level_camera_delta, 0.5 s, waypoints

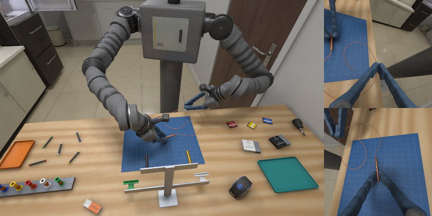R 9 586 424, 46 84 29, 31 15 -94, 5. L 133 546 589, -67 69 28, 15 -24 96, 0. Camera 1462, 0 69 73, 100 -1 0

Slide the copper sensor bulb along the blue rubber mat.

R499503501502504500495 L497500500500498500500
